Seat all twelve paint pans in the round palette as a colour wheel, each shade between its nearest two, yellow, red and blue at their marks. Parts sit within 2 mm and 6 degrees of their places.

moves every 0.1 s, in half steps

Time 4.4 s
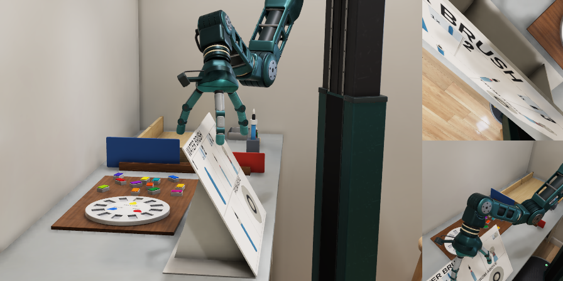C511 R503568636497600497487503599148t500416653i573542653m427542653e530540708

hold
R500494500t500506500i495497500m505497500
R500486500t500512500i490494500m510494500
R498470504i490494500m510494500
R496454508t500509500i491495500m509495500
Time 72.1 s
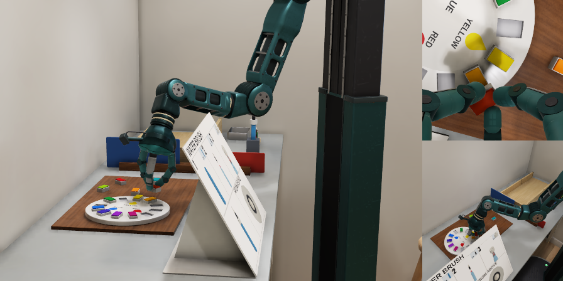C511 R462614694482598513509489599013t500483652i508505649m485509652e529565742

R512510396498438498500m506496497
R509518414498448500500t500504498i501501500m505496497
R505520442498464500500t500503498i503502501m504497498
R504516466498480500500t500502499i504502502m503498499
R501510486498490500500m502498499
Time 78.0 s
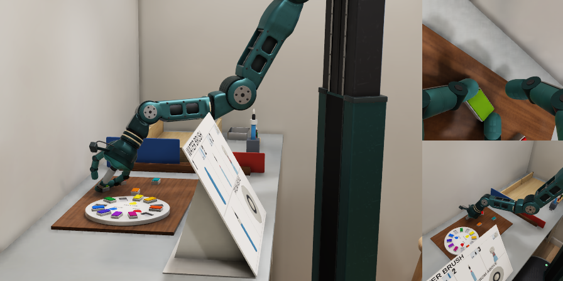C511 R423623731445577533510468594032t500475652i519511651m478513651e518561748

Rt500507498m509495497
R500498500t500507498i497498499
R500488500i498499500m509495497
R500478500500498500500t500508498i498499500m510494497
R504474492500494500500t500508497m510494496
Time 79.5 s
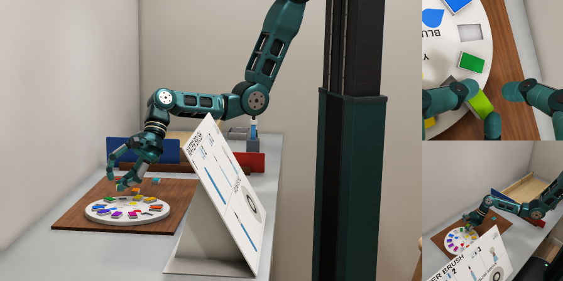C511 R439615701437576488445467577030t500475652i517510650m478513652e527565747

R511514477498482498500
R507508490
hold
R500500502500500500500
Ri500500501
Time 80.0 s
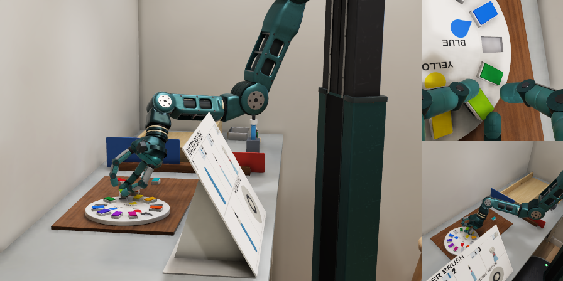C511 R441617698438577482439468572028t500476652i515509649m478513652e527565747

Rt500505499
R500506500m506497498
R500510498t500504498i501500500
R500510498t500503499i502501501m504498499
R500510500i503502501m503498499
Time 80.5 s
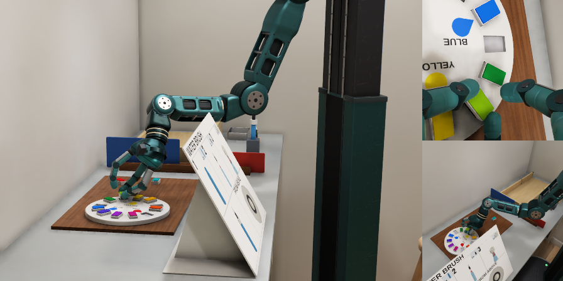C511 R441619698438577482439468572029t500476652i516509650m478513652e527565747

R500510500t500502499
R500508500t500502499m502499499
Rt500501500i499500500m501500500
Rt500499500m499500500
Ri500500499
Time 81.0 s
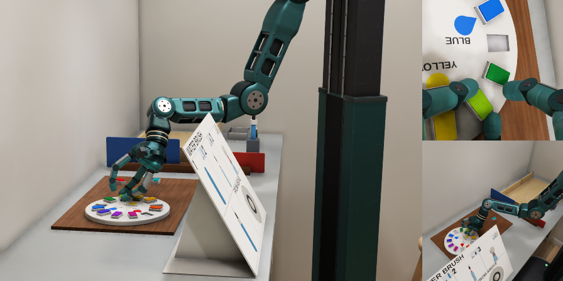C511 R441621698438577482439468572031t500475653i517510651m477513653e526565747

Rt500498500i501501500m498501500
Rt500498500i502501500m498501500
Rt500496500i504502500m497502500
Rt500497500i505503501m499501500
hold
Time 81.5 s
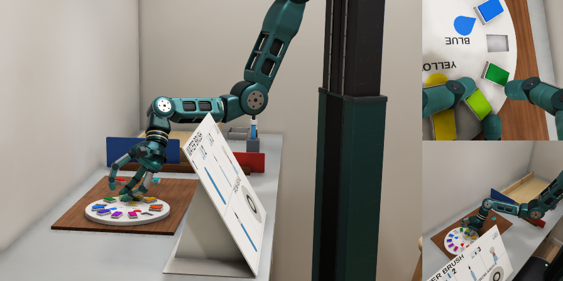C511 R441620698438577482439468572038t500471653i520512651m474515653e526565747

hold
R500502500
hold
Rt500498500
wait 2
R500490500
R500480502500498500500
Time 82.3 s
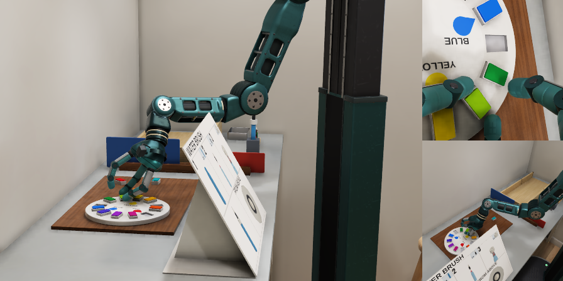C511 R441619698438577482439468572041t500470652i523513652m474515653e526565747

R497472512500496500500i501501500
R496472528502494498500t500501500i502501500
R491480552502488498500
R486490575500482496500i502501501
R483496597502476496500
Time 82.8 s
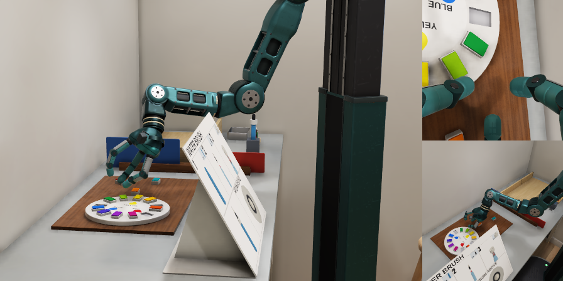C511 R439614711443578475430469564042t500470652i525514652m474515653e525565751

R480498613502472494500
R479500621502470494500
R479502619504470494500
R482508607504474494500
R485516589504478496500
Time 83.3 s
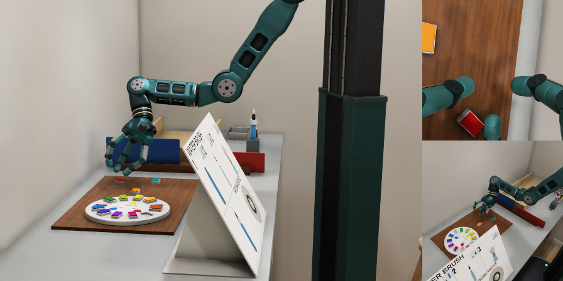C511 R434615741454581463414471543042t500471652i526515653m474515653e512559763

R491520560504486496500
R494516534504492498500
R497510514
hold
hold
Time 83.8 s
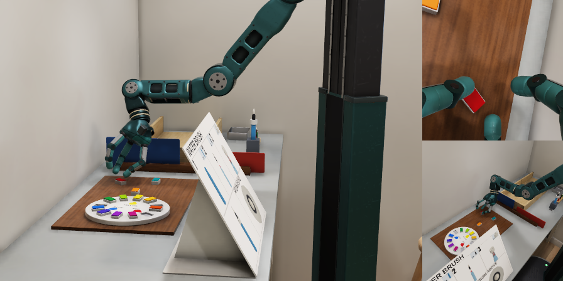C511 R432618748457582462412471537042t500471652i526515653m474515653e506554767

hold
R500510498
R500520498500498500500
R500522498
R498518500t500503500i497498500m503498500
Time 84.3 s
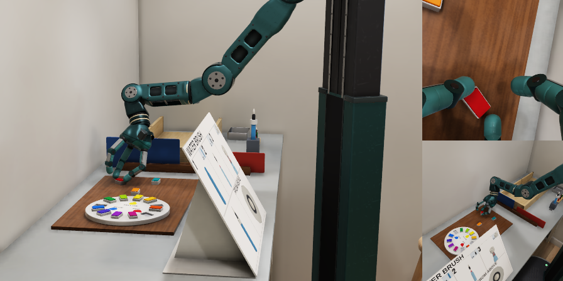C511 R433621747457582462412471536042t500471652i526515653m474515653e505554767

R500514500t500505500i495497500m505497500
R500508500
R500504500t500503499i495497498m505497498
Rt500506497i493496496m508495496
Ri493496496
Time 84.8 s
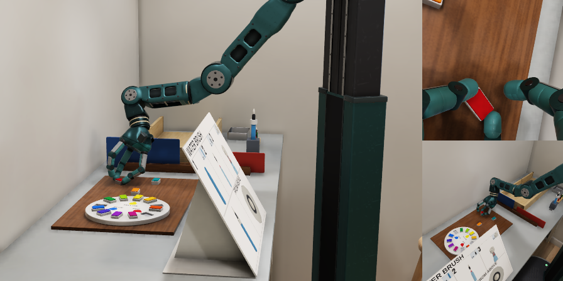C511 R432623747457582462412471536030t500475652i518510650m479512652e504553767

Rt500506497i494497497m508495496
Rt500506498
R500498500t500507498i498499499m508495496
R500490500i498499500
R500480498t500508498i498499500m509495497
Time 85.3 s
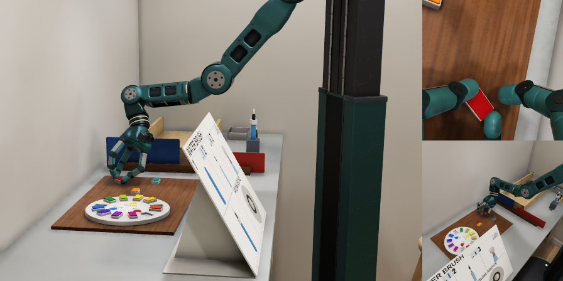C511 R432623748457582462412471537026t500475652i513508648m479512651e505553767

R505472490
R509470476
R515470453
R522470431500498500500t500505498i502501501m507495497
R529474409t500504499i504502502m506496498
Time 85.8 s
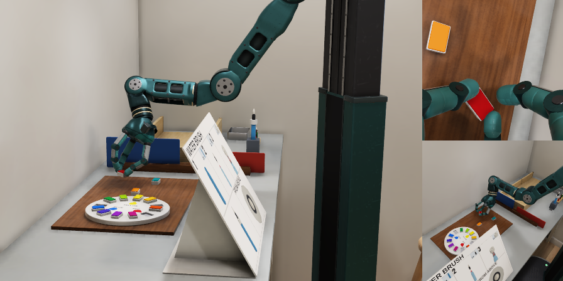C511 R436614736457582462411471536026t500475652i512507649m479512652e510558762

R532480396498496500500t500503499i505503502m504497498
R534490392t500503499
R534496390498496500500t500503499i503502501m503498499
R536500390
R534500390500498500500t500504498i499500500m505497498
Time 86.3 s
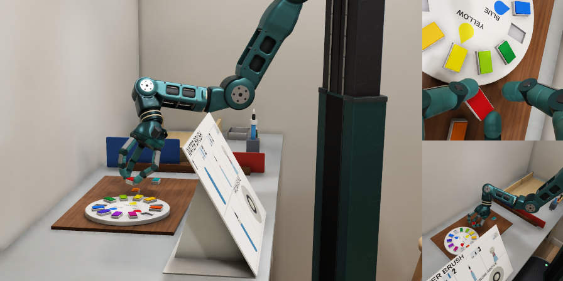C511 R446612709459582461410471534030t500475652i517510650m478513652e518562751

R534500392500496500500t500505498
R536500392498496500500t500506498i497498499m507495497
R536500392498496500500t500506498i497498499m508495497
R534502394m508495497
R529512405498498500500m507495497
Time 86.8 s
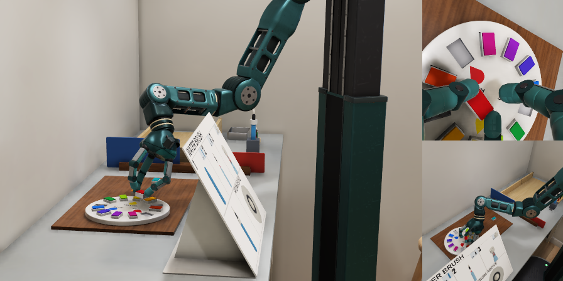C511 R457613676460582460410471531027t500475652i514508650m479512652e521561740

R524524423498498500500t500505498i501500500m506496497
R517524449t500504499m505496498
R510516470500498500500i502501501m505497498
R505510488i502501501
Rm504497499
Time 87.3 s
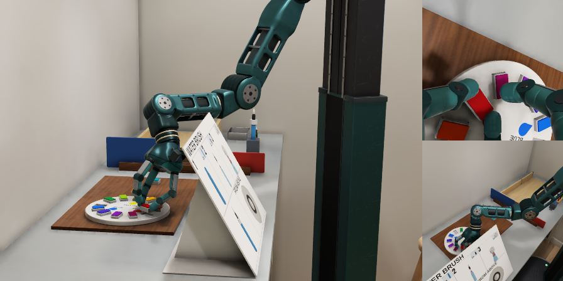C511 R460618666460582459409471530028t500475652i515509650m479512652e520559733

Rt500504499m504497499
Rt500503499i502501501m503497499
R500500500t500502499i502501501m503498499
R500504500498498500500i503502501m502498499
R498506498t500502499
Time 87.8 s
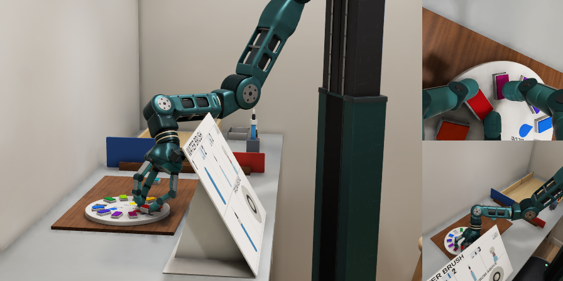C511 R460618666461582458409472530031t500475652i518510651m478513653e520559733

R498508500
R500508500t500503499i499499499m504497498
R500510500t500505499i497498499m506496498
R500510500t500504499m505497498
R500506500t500501500i500500501m501499500
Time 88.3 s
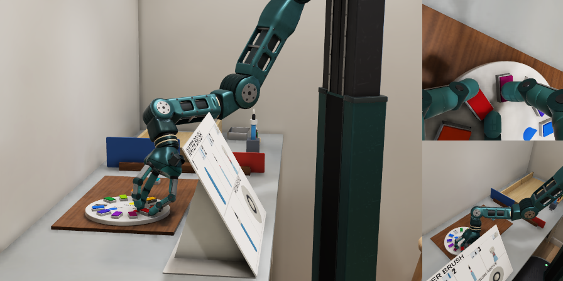C511 R460620666461582458409472530029t500475653i517510651m478512652e519558733

Rt500499500i503502501m499501500
Rt500498500i504502501m498501500
Rt500498500i504502500m498501500
Rt500497500i504502500m497502500
Rt500497500
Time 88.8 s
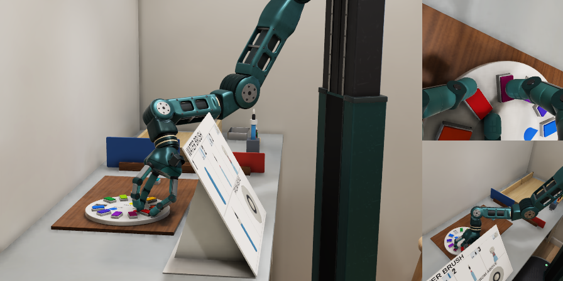C511 R460621666461582458409472530037t500473653i521512652m475514653e519558733

Rt500496500
hold
Rt500497500
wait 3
R500490500
R500478500502498502500
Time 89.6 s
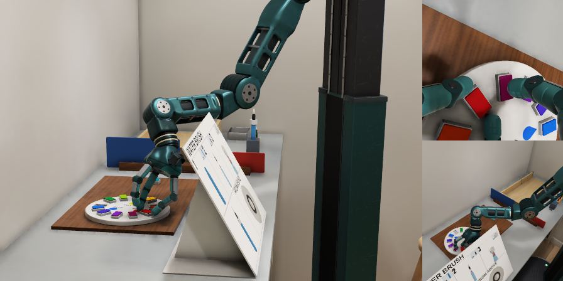C511 R460619666461582458409472529041t500469652i522513652m474515653e520558733

R494470506504496506500t500501500i502501500
R487468515507492510500
R474470533515484519500i502501501
R465474550523476527500t500501500i502501501
R458482576532466534500
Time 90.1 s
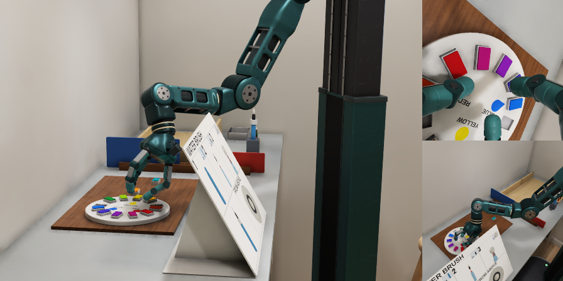C511 R453611675453580462412453510042t500470652i525514652m474515653e520559735

R456490600540460536500
R466496614544462530500
R475496623545464525500
R487500625545468519500
R497502624545472515500
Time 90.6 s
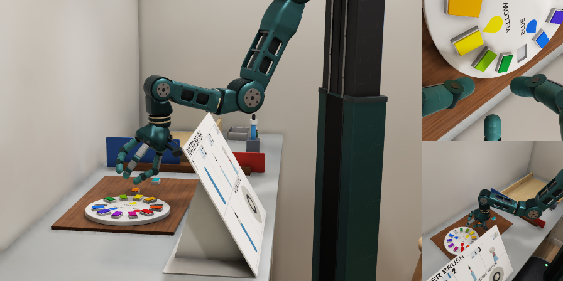C511 R446610707444579475431439460042t500471652i525515653m474515653e523563743

R507504625546474509500
R519506623546478503500
R529506622546482499500
R538510616544486496500
R541522598536490494500
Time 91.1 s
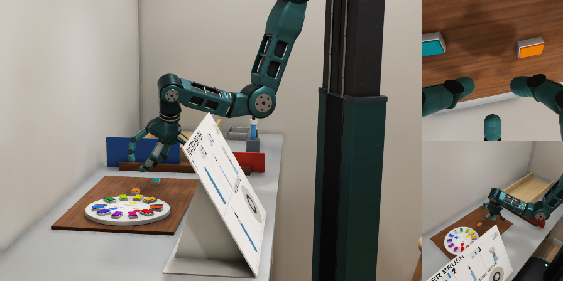C511 R452612740446584498443462427042t500471652i525515653m474515653e533568751

R540532578530492494500
R529530554522496495500
R516522531512498497500
R507512512506500498500
hold
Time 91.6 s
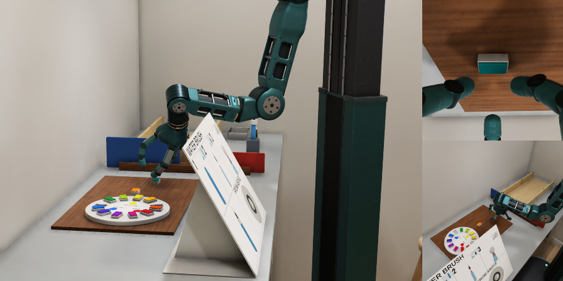C511 R457618751449586508444474421042t500471652i525515653m474515653e539569754

hold
hold
R500512498
R502522498500498500500
R502522500
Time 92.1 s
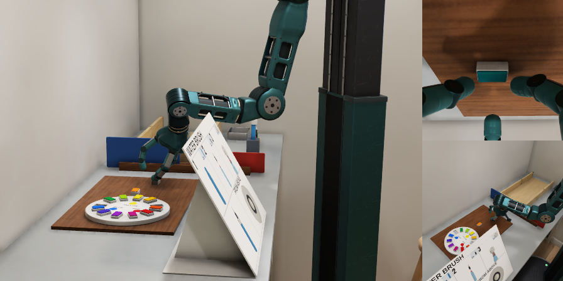C511 R458621751449586508444474421042t500471652i525515653m474515653e540570754

R500518500t500502500i497498500m503498500
R500514500t500504500i496497500m505497500
R500508500t500504500
Rt500501500i497499499m503498499
Rt500504498i494496497m505497497
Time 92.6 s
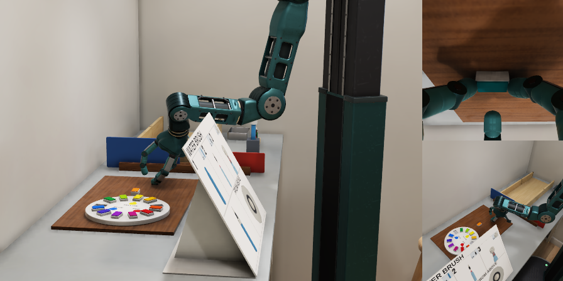C511 R458624751449586508445474421034t500473652i522513653m479512652e540570754

Rt500507497i490494495m509495495
Rt500508497i489494495m509495496
hold
Ri490494496
R500490500t500508498
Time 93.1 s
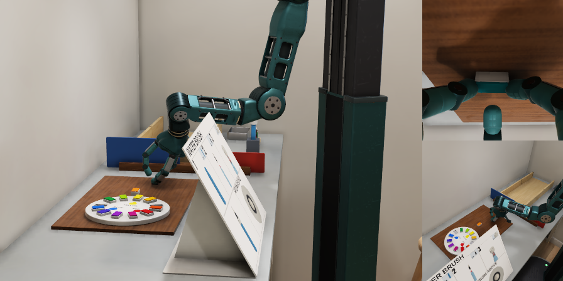C511 R458623751449586508445474421025t500475652i520512651m488507648e540570754

R498480498
R495472490500494500500
R489470477500484500500
R480468457500472500500t500507497i492495497m499501501
R471470436500460500500t500506497i493496497m498501501
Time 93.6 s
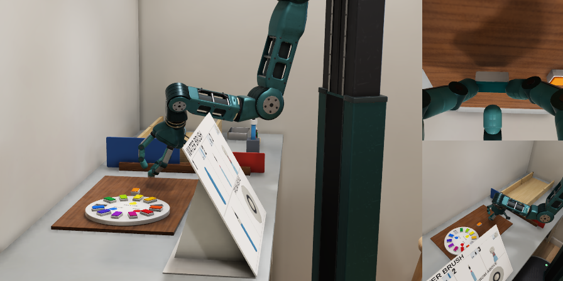C511 R455616744448586500458474413025t500475652i521512652m488507648e538569753

R461476416500446500500t500505498i494496498
R453484403500436500500m498501501
R452492397500432500500t500506498i492495497m499500500
R452498397498432500500t500507497i491494496m501500499
R452498397498432500500t500508497m502499499
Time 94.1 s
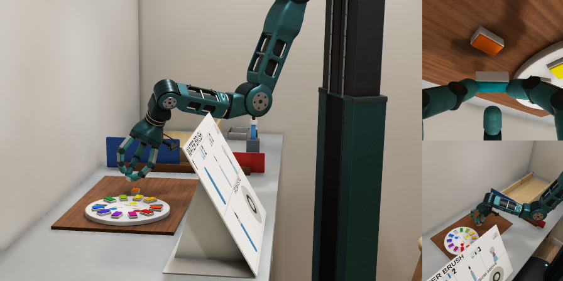C511 R444613719456586473508474404026t500475652i521512652m487508649e529566746

R452498395500432500500i491494496
R450500395500432502500t500508497i490494496m502499500
R451502399498434502500i490493496
R457512409498442500500i490494496
R464522426500452500500i491494496
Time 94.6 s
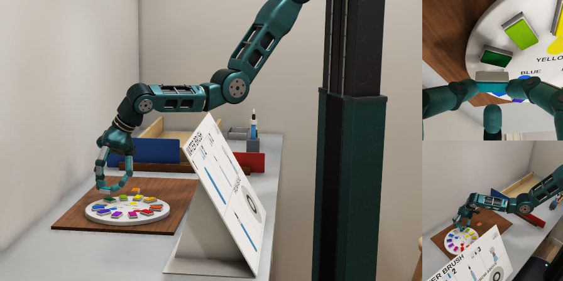C511 R431615688482586452566474429024t500475652i520512652m489506648e513555736

R477522451500468502500t500507498i492495497m499501501
R487516473498484502500t500506498i493495497m498501501
R495508490498494500500i493495497m497502501
Rt500505498i494496497m497502501
R500500502i495496498m497502501
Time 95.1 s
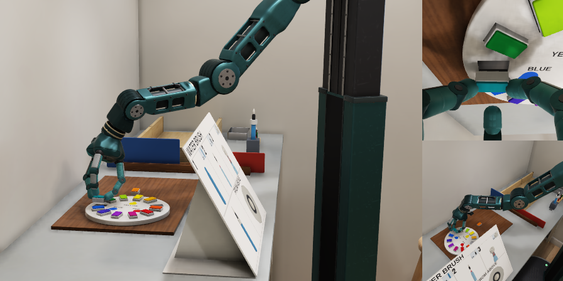C511 R429617683488586450574474438027t500475652i521512652m486508649e505548731

Rt500505499i495496498
Ri494496497m500500501
Rt500506498i493495497m501499500
R502502500500498500500i494495498
R502506502500496500500t500505498i495496498m499500500
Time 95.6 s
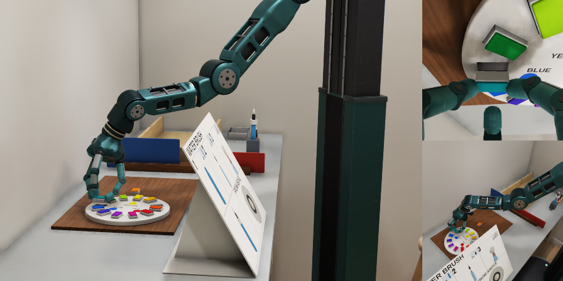C511 R429618683488586450574474438027t500475652i521512653m486508650e505548732

R502510502t500504499i496497499m498501501
R500510500t500503499i497497498m497502501
R500510500t500502499i497497499m497502501
R500510500i498497499
R500508500t500501499i499499499m499500500
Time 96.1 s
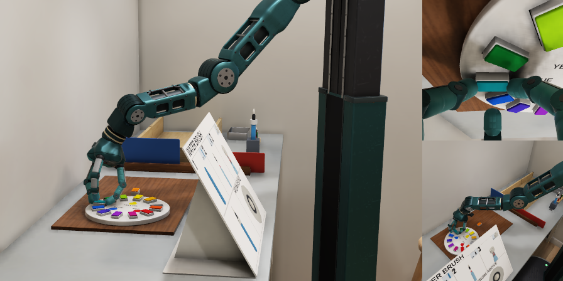C511 R429620683489586450575474439030t500474652i522512653m483510651e505548731

Rt500501500i499500500m502499500
Rt500499500i501500500m501500500
Rt500498500i501501500m499500500
Rt500498500i502501500m498501500
Rt500497500i503501500m497502500
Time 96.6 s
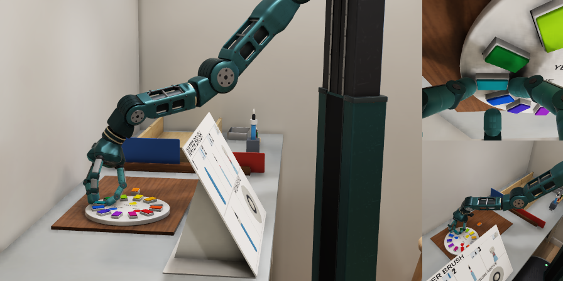C511 R429621683489586450575474439034t500472652i523514653m482510651e504547731

Ri503502500m495503500
hold
hold
Rt500499500
hold
Rt500498500
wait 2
R500492500t500499501
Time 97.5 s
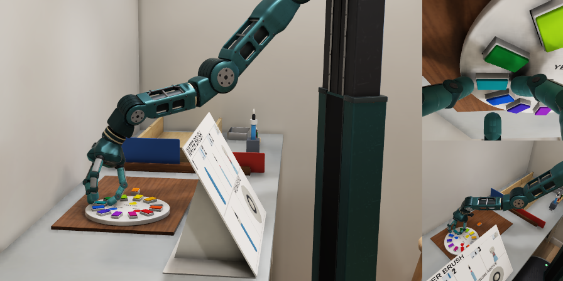C511 R429621683489586450575474439040t500470652i526515653m478513651e504547731

R500480502
R504472506500506500500t500501501m499501501
R507472512500514500500t500502500m498501501
R513480523500526500500m498501501
R518490537500538500500m498501501
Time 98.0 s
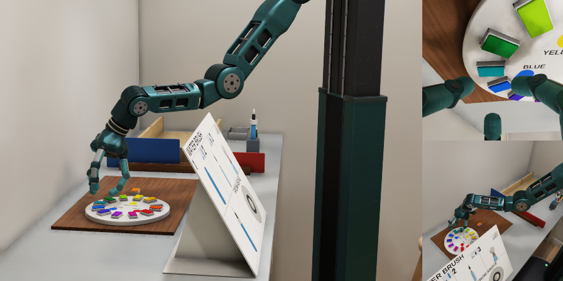C511 R431615686483586452568474431041t500470653i526515653m476514652e510552734

R523498547500550500500
R527500554500560500500
R529502558500564500500
R529502558500564500500
R527500558500564500500
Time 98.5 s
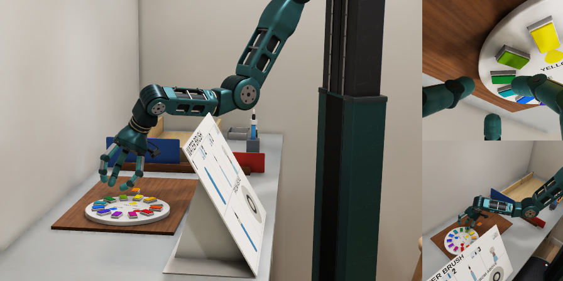C511 R437614701460586467522474406042t500471653i526515653m475514653e521560738

R527500558500562498500
R527502558500562498500
R525502555500562500500
R523510551500558500500
R520518543500550498500
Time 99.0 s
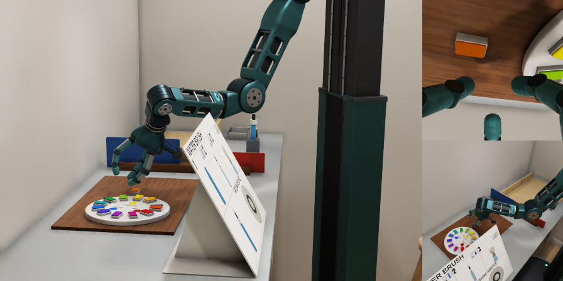C511 R444615718448585494466473410042t500471653i526515653m475514653e524562739

R514518531502534498500
R507514518502520498500
R504508508500510498500
hold
hold
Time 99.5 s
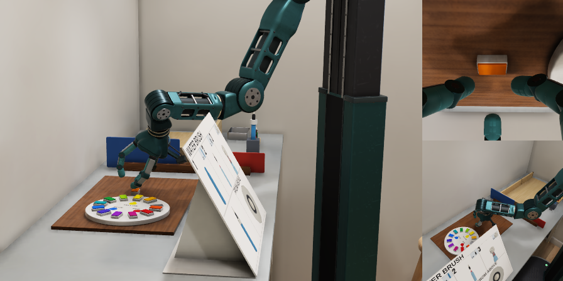C511 R446618723449586505450475417042t500471653i526515653m475514653e523562739

R500510500500498500500
R500522502
R502524502500498500500
R500518500t500504500i497498500m503498500
R500512500t500502499i497498499m502499499
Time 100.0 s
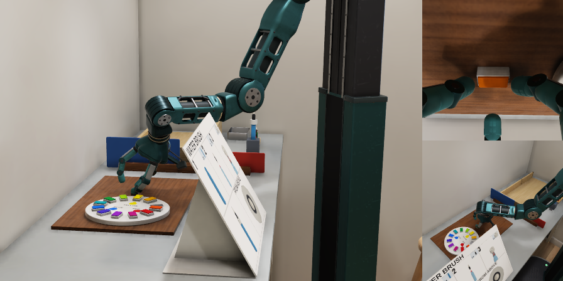C511 R446622723449586504451475417042t500471653i526515653m475514653e523562740

R500506500t500506498i493496497m507496497
R500504500t500503500i497498500m502499500
Rt500503499i496498499m503498499
Rt500505498i493496497m505497498
Rt500508497i490494496m509495497
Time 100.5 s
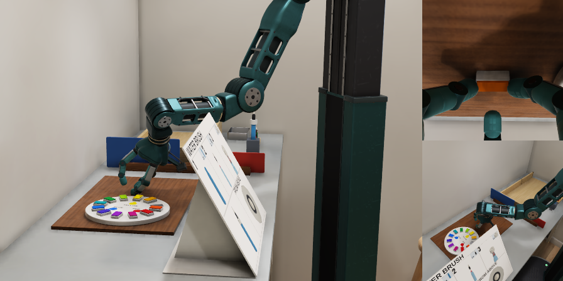C511 R446623723449586504451474417033t500475652i522513652m480512651e523562740

Rm507496497
R500500500i490494496m505497498
R500490500t500508497
R500480500
R502472496500494500500
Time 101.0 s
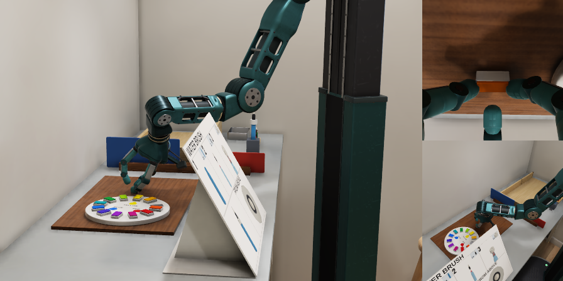C511 R446622723449586504451474417025t500476652i521512652m488507648e523562740

R505470490500486500500
R509470482500474500500t500507498i491495497m499500501
R513470475500460500500
R520480465500448502500
R520490459500440502500t500506498i493496497m499501501
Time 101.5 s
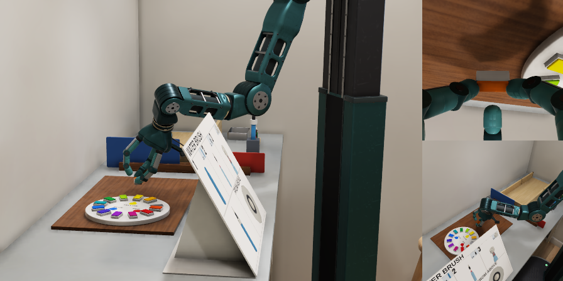C511 R449614717450586488478474406025t500476652i521512652m487507649e529565742

R520498459500436500500t500505498i494497497m497501501
R520500457500436500500t500504498i496497498m496502501
R522500457500436500500t500503499i497498499m496503502
R522500457500436500500m497502501
R520500457500436500500t500505498i493496497m501499499
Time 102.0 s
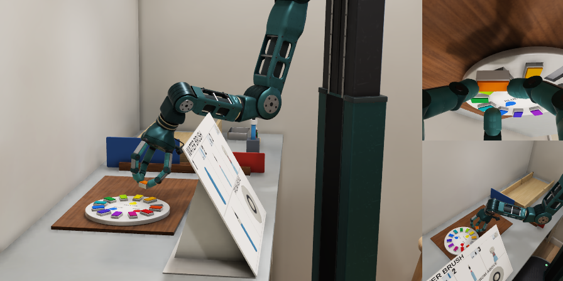C511 R455614704466586462536475410030t500475652i522513652m483510651e536568746

R520500457498436500500t500506498i492495497
R520500457498436500500m503498499
R518500457500436502500t500507498i491495497m503498499
R518500457500436502500
R518502457500438500500
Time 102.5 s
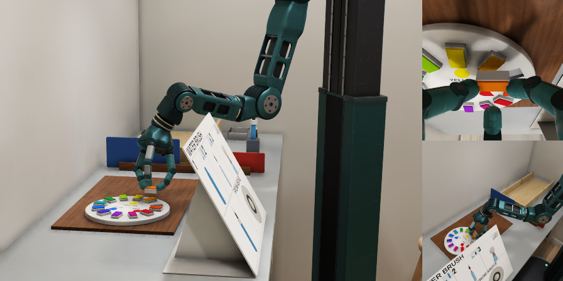C511 R461614693490586450578475442026t500476652i521512652m486508649e536568746

R516508461500444500500t500505498i493496497m499501501
R514516465498452500500t500504499i495497498m497502502
R511518477498464500500t500503499i497498499m495503502
R507512486500478500500t500502499
R504506494t500502499i498499499m496502501
